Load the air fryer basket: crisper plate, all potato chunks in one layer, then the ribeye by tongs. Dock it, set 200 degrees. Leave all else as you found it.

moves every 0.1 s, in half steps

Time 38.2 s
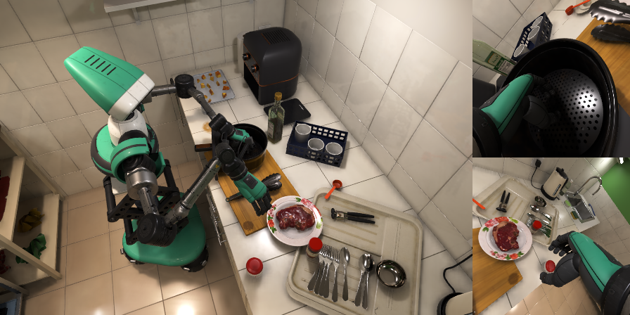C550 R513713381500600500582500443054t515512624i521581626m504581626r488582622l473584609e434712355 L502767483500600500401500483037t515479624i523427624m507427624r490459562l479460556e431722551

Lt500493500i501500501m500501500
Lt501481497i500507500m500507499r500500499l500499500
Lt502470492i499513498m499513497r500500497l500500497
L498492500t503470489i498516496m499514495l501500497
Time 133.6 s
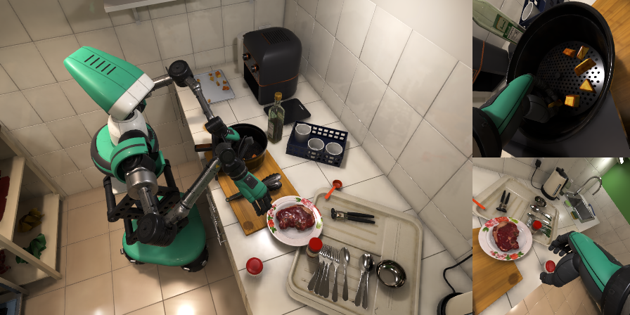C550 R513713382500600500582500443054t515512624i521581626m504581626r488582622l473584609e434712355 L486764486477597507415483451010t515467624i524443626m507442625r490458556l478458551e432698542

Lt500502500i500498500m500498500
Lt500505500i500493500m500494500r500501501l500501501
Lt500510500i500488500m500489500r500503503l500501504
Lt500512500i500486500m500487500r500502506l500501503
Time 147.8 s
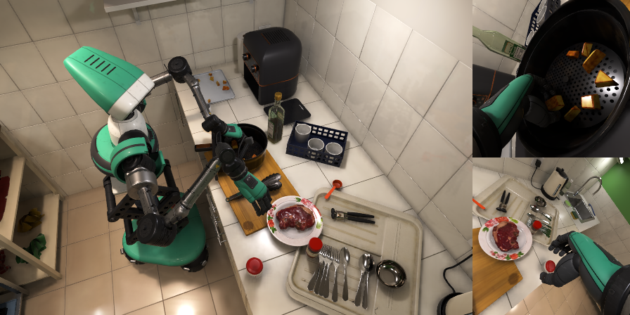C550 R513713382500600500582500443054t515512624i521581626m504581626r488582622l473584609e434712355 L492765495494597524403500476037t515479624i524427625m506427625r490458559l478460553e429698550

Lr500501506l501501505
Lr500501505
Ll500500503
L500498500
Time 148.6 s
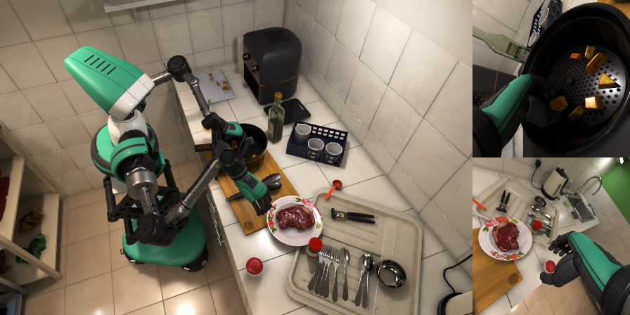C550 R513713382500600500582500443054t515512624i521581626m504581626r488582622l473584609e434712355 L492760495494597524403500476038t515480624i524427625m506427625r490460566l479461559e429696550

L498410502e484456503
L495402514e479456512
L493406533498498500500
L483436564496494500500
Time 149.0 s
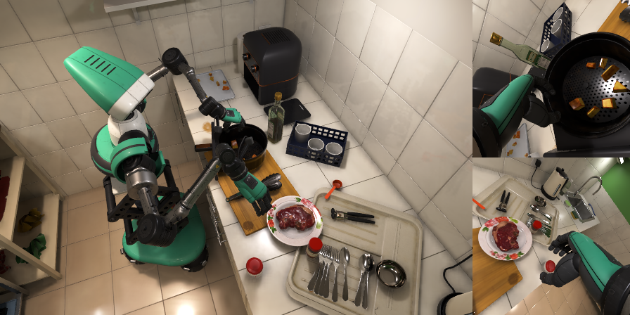C550 R513713381500600500582500443054t515512624i521581626m504581626r488582622l473584609e434712355 L491740498495597523403500475038t515480624i524427625m506427625r490460566l479461559e424687553

L477468590496490498500
L472492605496490498500e446502583
L472502607496490498500e440506581
L470504607496490498500e438510573
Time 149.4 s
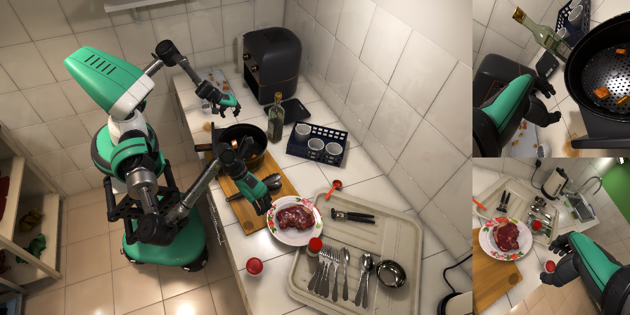C550 R513713382500600500582500443054t515512624i521581626m504581626r488582622l473584609e434712355 L486737518495598519405501469038t515480624i524427625m506426625r490460566l479461559e413687570

L472504605498490498500e435516569
L472504605496490500500e433520564
L472504605496490500500e430518556
L470506607496490498500e426524552
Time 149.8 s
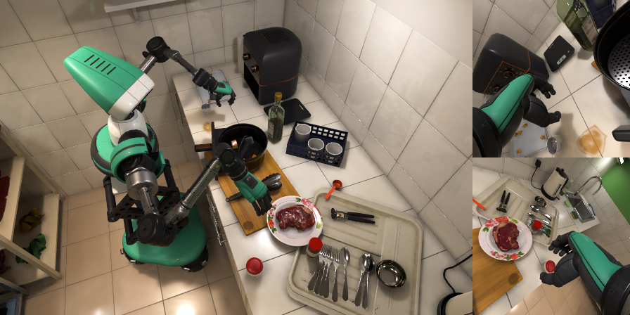C550 R513713382500600500582500443054t515512624i521581626m504581626r488582622l473584609e434712355 L479738541494599516408501462038t515480624i524427625m506426625r490460566l479461559e398691584

L472504607496490498500e425526546
L472504607496488498500e423524540
L472506605496490498500e426524532
L470504605498490498500e426528528
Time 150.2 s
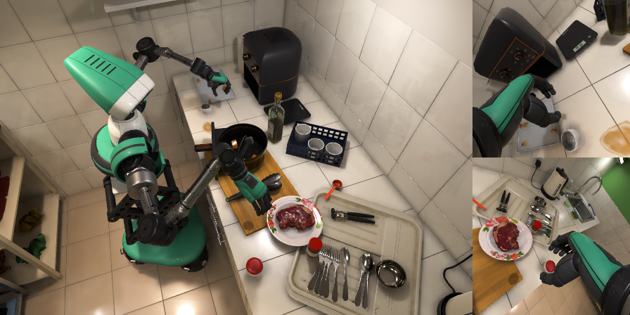C550 R513713382500600500582500443054t515512624i521581626m504581626r488582622l473584609e434712355 L473739563495599512411501455038t515480624i524427625m506426625r490460566l479461559e382696593

L472504605498490498500e430524522
L472504605496490498500
L472502605496490496500
L470506605496490496500
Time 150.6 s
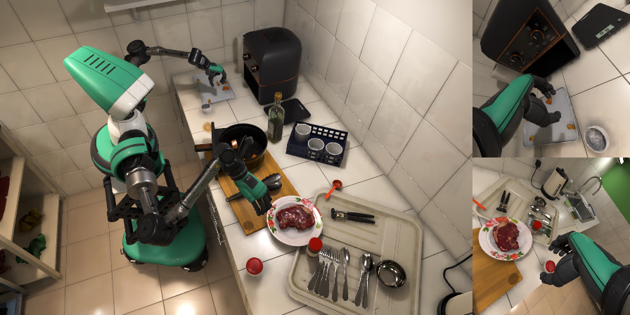C550 R513713382500600500582500443054t515512624i521581626m504581626r488582622l473584609e434711355 L467740585496600509414501448038t515480624i524427625m506426625r490460566l479461559e367702596

L472504607496490498500
L474504606496490498500
L472504605496488498500
L472504605496488496500
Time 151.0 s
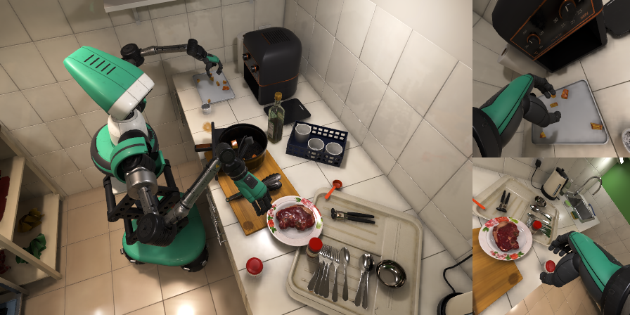C550 R513713382500600500582500443054t515512624i521581626m504581626r488582622l473584609e434711355 L461741608497600505419500442038t515480624i524427625m506426625r490460566l479461559e358707597

L472504605498490496500
L472504607498490498500
L472508605496490498500
L474516600496490496500
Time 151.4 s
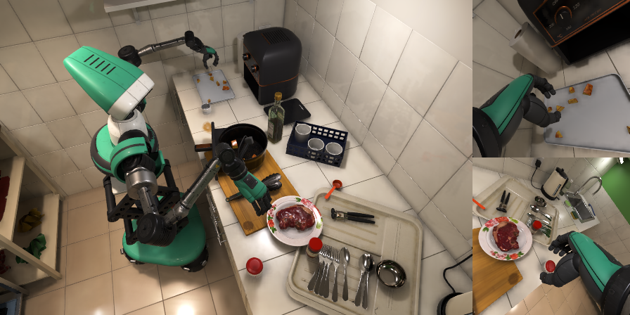C550 R513713382500600500582500443054t515512624i521581626m504581626r488582622l473584609e434711355 L455742630498600502423500436038t515480624i524427625m506426625r490460566l479461559e355709597

L475532592498490496500
Re500502500 L481554566e496504500
L489572537500496500500
L497566514
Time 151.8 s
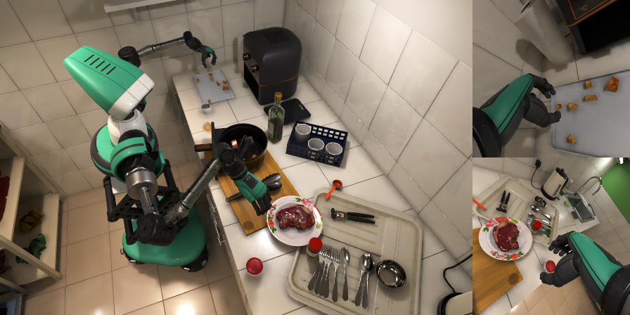C550 R513713382501600500582500443054t515512624i521581626m504581626r488582622l473584609e434712355 L451753645500600500426500432038t515480624i524427625m506426625r490460566l479461559e354710597

L498552504
L500528498
hold
hold
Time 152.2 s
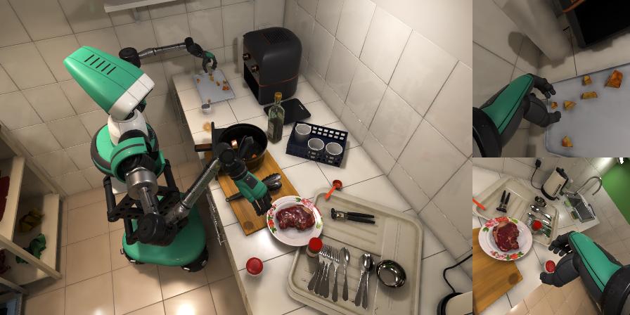C550 R513713382500600500582500443054t515512624i521581626m504581626r488582622l473584609e434712355 L451760645500600500427500432038t515480624i524427625m506426625r490460566l479461559e354711597

hold
L506514494t500501500i500499500m500499500
L511532487
L511548485m500499500
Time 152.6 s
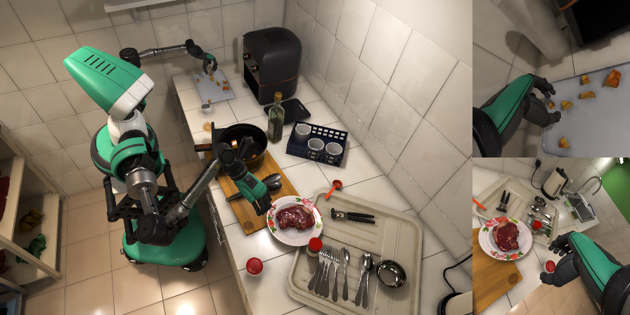C550 R513713382500600500582500443054t515512624i521581626m504581626r488582622l473584609e434712355 L452763644499600500427500432039t515480624i524426625m506426625r490460566l479461559e355712597

L509552487
L505550492
L502538496
L498520500
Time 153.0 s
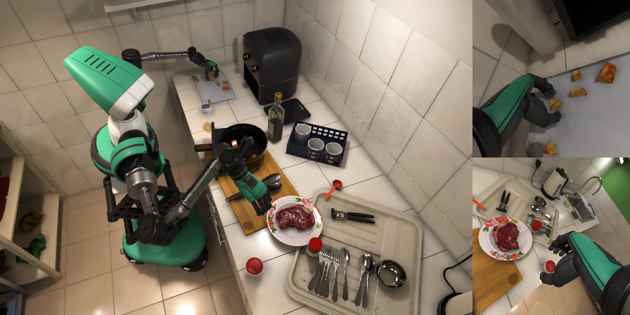C550 R513713382500600500582500443054t515512624i521581626m504581626r488582622l473584609e434712355 L453773642499600500427500432040t515481624i524426625m506425625r490460566l479461559e356713597

L498506500
hold
hold
L500500500t500497500i500502500m500503500
Lt500494500i500504500m500505500
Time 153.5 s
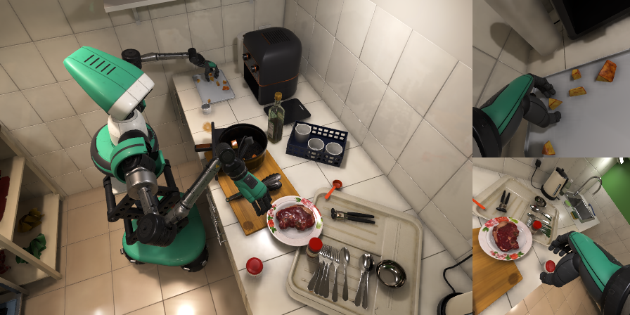C550 R513713382500600500582500443054t515512624i521581626m504581626r488582622l473584609e434712355 L453774642500600500427500432039t515480624i524426625m506426625r490460566l479461559e356714597

Li500504500
L500498500t500495500i500504500m500505500
Lt500496500i500504500m500505500
Lt500496500i500504500m500505500
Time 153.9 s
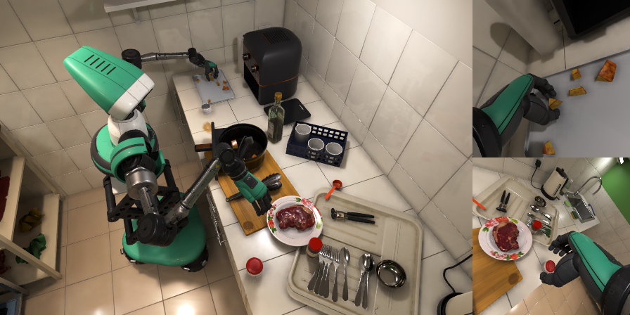C550 R513713382500600500582500443054t515512624i521581626m504581626r488582622l473584609e434712355 L453774642499600500427500432027t515473625i524431625m506432625r490460566l479461559e356714597

Lt500496500i500504500m500505500
Lt500495500i500504500m500505500
Li500504500m500505500
Lt500495500i500504500m500505500
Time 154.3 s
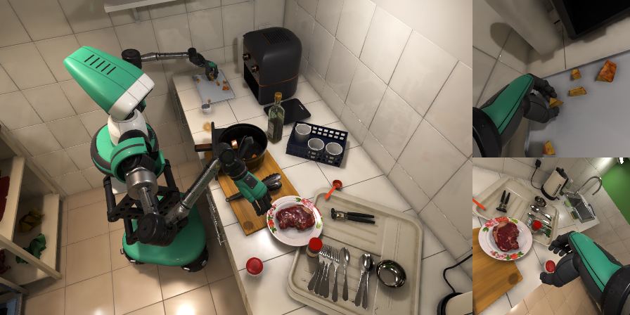C550 R513713382500600500582500443054t515512624i521581626m504581626r488582622l473584609e434712355 L453774642500600500427500432016t515468625i524436625m506439625r490460566l479461559e356714597

Lt500495500i500505500m500505500
L500496500t500500499i499500500m500505500
L500480500m500506500
L500458500t500500499m500506499
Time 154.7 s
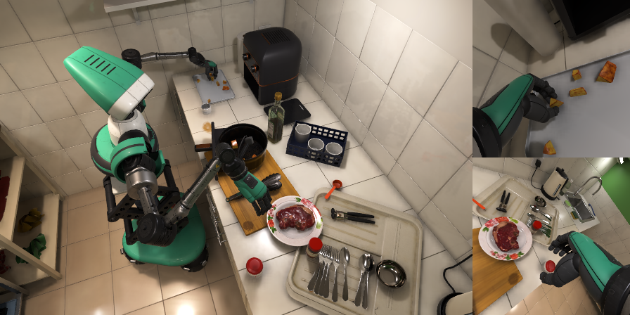C550 R513713382500600500582500443054t515512624i521581626m504581626r488582622l473584609e434712355 L453772642500600500427500432014t515469624i524437625m506443626r490460566l479461559e356713597

L500440500t500498500i500501500m500502499
L500432500t500493498i500504499r500500499
L500438500t501488497i500505499m500502498r500500497l500500498
L500454500i499505499m500504498l501500497
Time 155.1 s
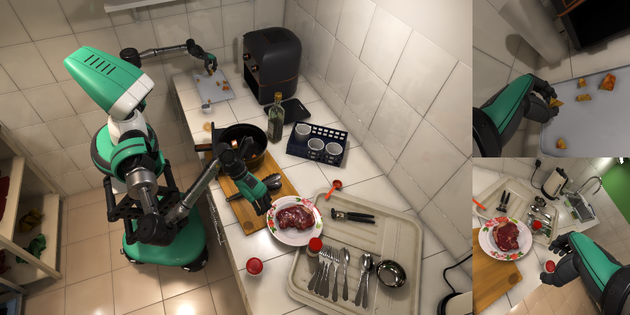C550 R513713382500600500582500443054t515512624i521581626m504581626r488582622l473584609e434712355 L453759642500600500427500432012t515467624i524437625m506444626r490460565l479461559e355712597

L500476500t501492498r500500497
L500492500t500494498i499506498r500500497l501499497
Lr500500497
Lt500493498m500503499r500500497l500500498
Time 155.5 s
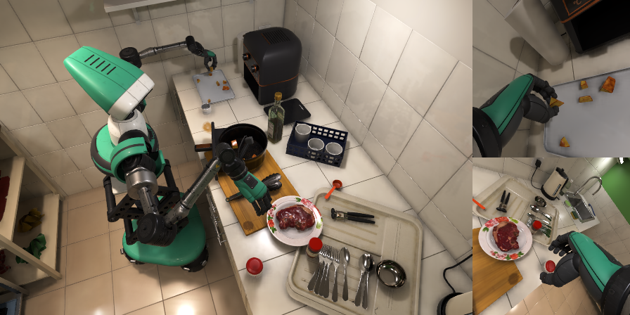C550 R513713382500600500582500443054t515512624i521581626m504581626r488582622l473584609e434712355 L453756642500600500427500432011t515468624i524438625m506446625r490460561l479460555e355711597

L500496500i499504499m500502499r500500497l500500498
L500478500
L500456498e500486500
L505434486r499499499l500499499e504482502
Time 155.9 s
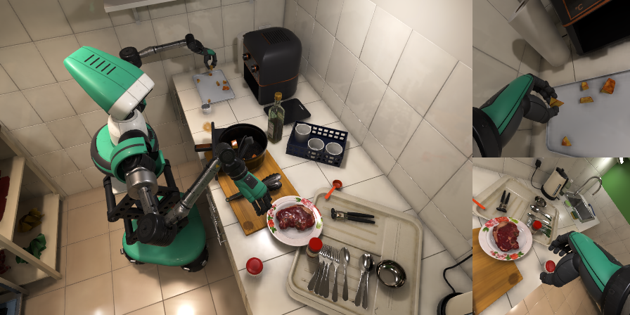C550 R513713382500600500582500443054t515512624i521581626m504581626r488582622l473584609e434711355 L453752642500600500427500432011t515467624i524438625m506445625r491460558l479460553e355710597

L512422469500500498500e506482500
L523442442500500498500e510488499
L533464417500500496500i499505498r500499499l500499499e510490497
L537484405500500496500t500491498i499506498e510490497
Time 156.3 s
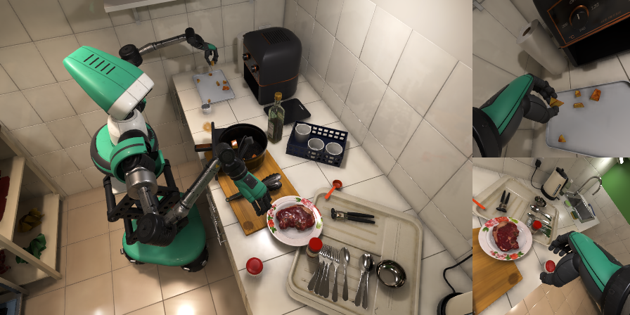C550 R513713382500600500582500443054t515512624i521581626m504581626r488582622l473584609e434711355 L458740630502600500427501432011t515467624i524438625m507445625r490459557l478459552e357707597

L538492401500500496500t501490497m500503498r500499499
L538494401500500496500t501489497i499506498r500499499
L538496401500500496500m499504498
L538498401500500496500r500499499
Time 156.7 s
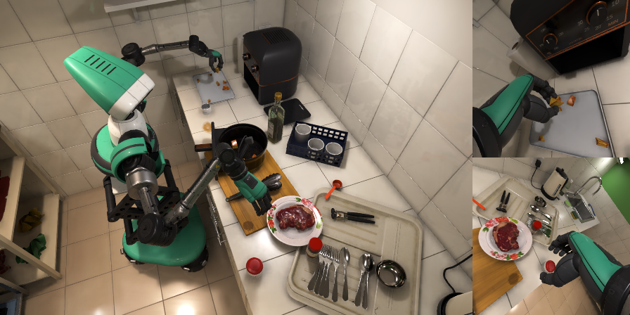C550 R513713382500600500582500443054t515512624i521581626m504581626r488582622l473584609e434712355 L466738609505600500427504432010t515467624i524438625m506445625r490458556l478458551e361705597

L538498401500500496500i499507498
L538496401498500496500e546480494
L538496401498500496500e551472490
L538496401500500496500m500502499
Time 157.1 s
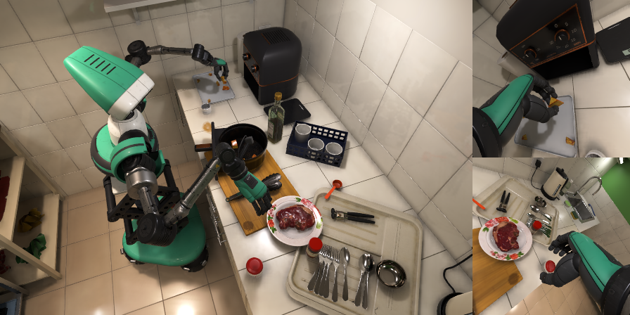C550 R513713382500600500582500443054t515512624i521581626m504581626r488582622l473584609e434712355 L475738588508600500427506432009t515466624i524438625m506446625r490457556l478458551e371701596

L538496401500500496500t500492498m500501500
L540494400500500496500t500490497
L538496401500500496500i498507498m500502499
L538496401500500496500t501489497i498508498m500503499e570480470
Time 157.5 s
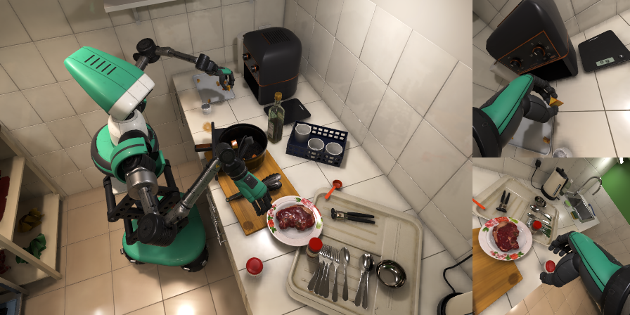C550 R513713382500600500582500443054t515512624i521581626m504581626r488582622l473584609e434712355 L484737567511599500428508432010t515466624i524438625m506446625r490457556l478458551e385697592

L538496401500500494500e573478462
L538496401e571478458
L538496401500500496500t501493498i499506498m501501499e572482452
L538496401500500494500e572486446
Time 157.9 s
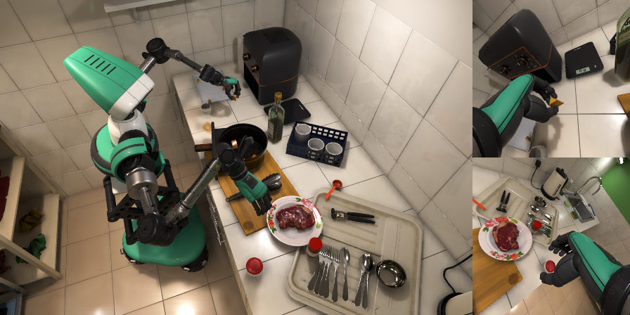C550 R513713382500600500582500443054t515512624i521581626m504581626r488582622l473584609e434712355 L492736546514599500428510431010t515466624i524438625m506446625r490457556l478458551e401693583

L538498403500500494500e568488442
L538496401t500492498i498507498e567488434
L538494401500500496500e565490429
L538496401500500494500e558494427
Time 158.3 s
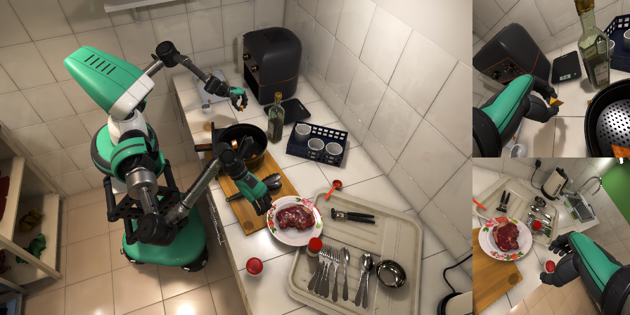C550 R513713382500600500582500443054t515512624i521581626m504581626r488582622l473584609e434711355 L501735525517599500428512431010t515467624i524437625m507445625r490457556l478458551e415690569

L538496401500500494500t500493498i499507498m500501500e554496421
L538496401500500494500t500492498e550500418
L538496401500500494500t500491498i499508498m500502500e545502412
L538496401500500494500t500490497m500503499e539504409
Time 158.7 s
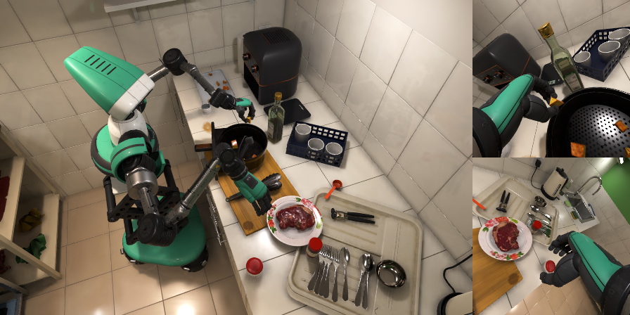C550 R513713382500600500582500443054t515512624i521581626m504581626r488582622l473584609e434712355 L510735504521598500429515431010t515467624i524438625m507445626r490457556l478458551e426690552

L537502405500500494500t501489497e539522409
L531524415500500494500i498508497e534554425
L525550434e529566441
L515574463e520568468
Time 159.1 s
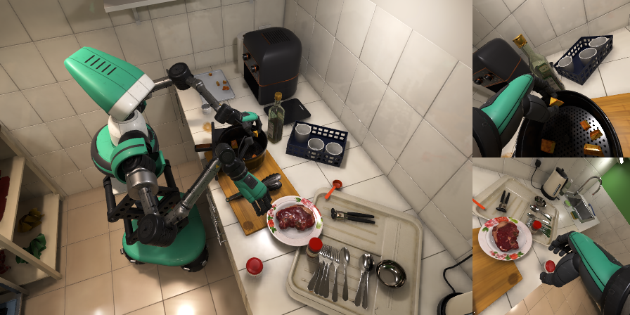C550 R513713381500600500582500443054t515512624i521581626m504581626r488582622l473584609e434712355 L517740486523597500430516431010t515466624i524438625m507446626r490457556l478458551e433699535

L507584487e511568493
L500586500498500498500e508562503
L498582500t500493498i499507499m500501500e504562506
L500566500500500498500e502550502
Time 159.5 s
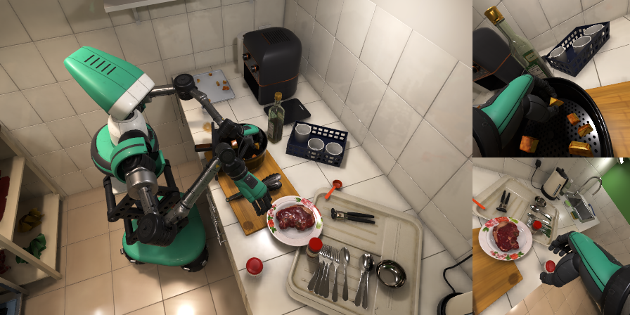C550 R513713382500600500582500443054t515512624i521581626m504581626r488582622l473584609e434712355 L517757484524597499430516431010t515466624i524437625m507446626r490457556l478458551e435712534

L500550500i499507498e500542500
L500524500e500524498
hold
hold
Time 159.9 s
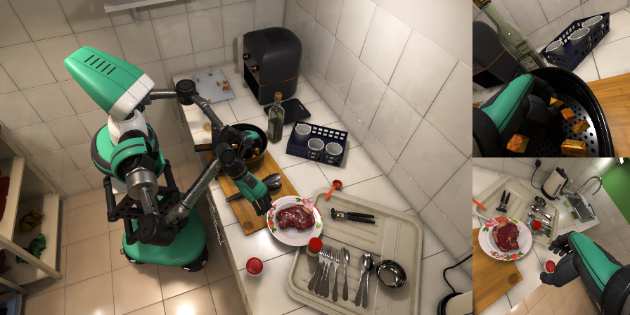C550 R513713382500600500582500443054t515512624i521581626m504581626r488582622l473584609e434712355 L518764484524597500430517431010t515467624i525438625m507446626r490457556l478458551e435718534

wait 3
Lt500496499i499503499
Lt500501500i500501500m500501500
Li500499500m500499500
Lt500501500i500498500m500498500
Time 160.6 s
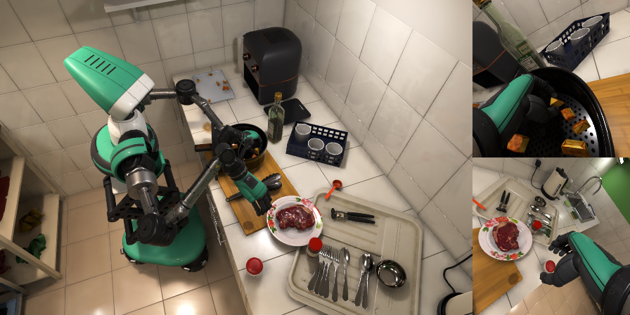C550 R513713382500600500582500443054t515512624i521581626m504581626r488582622l473584609e434712355 L518764484524597500430517431012t515468625i525437626m507446626r490457556l478458551e435718534

Lt500502500i500498500m500496500
Lt500503500i500497500m500496500
Lt500508500i500492500m500487500r500500503l500501501
Lt500511500i499489500m500484500r500501504l501502505
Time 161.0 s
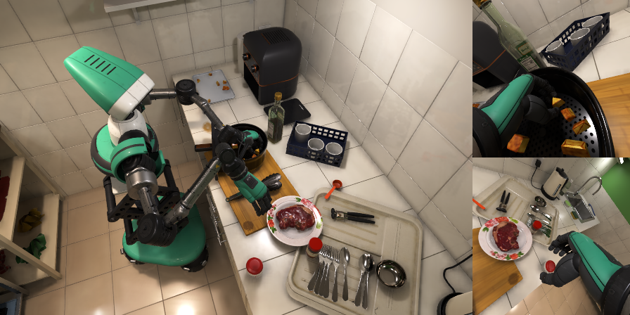C550 R513713382500600500582500443054t515512624i521581626m504581626r488582622l473584609e434712355 L518764484524597500430517431021t515472625i525432626m507439626r490457557l478459551e435718534

Lt500508500i499493500r500502507l500501504
Li499499500l500501503
Lr500499503l500500502
Lr500500502
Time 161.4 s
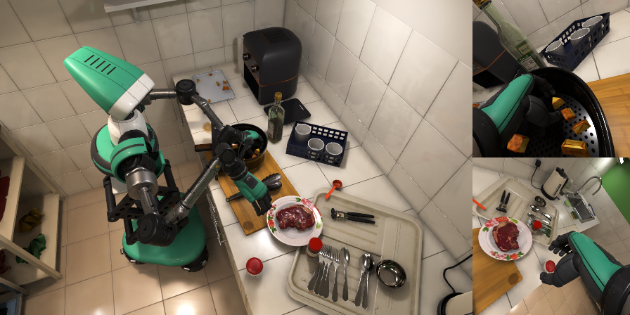C550 R513713382500600500582500443054t515512624i521581626m504581626r488582622l473584609e434712355 L518764484524597500430517431038t515480625i524427626m507426626r490459564l478460557e435718534

Lr500500502l501500502
L500498500r500501502
Ll500500502
hold
L498486500
L498466500
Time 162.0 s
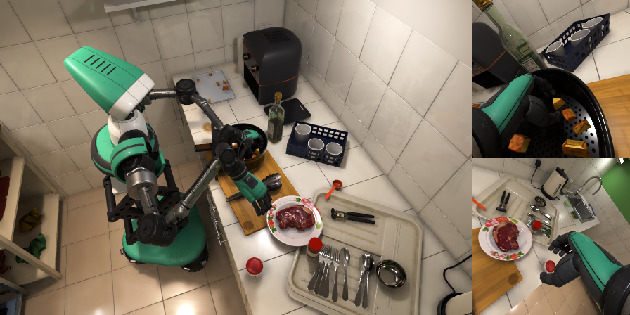C550 R513713382500600500582500443054t515512624i521581626m504581626r488582622l473584609e434712355 L517762484524597500430517431038t515480625i524427626m507426626r490460566l478460559e435717534

L500440500
L500420500
L497406508500498500500e498452504
L488402521500496502500e493438515
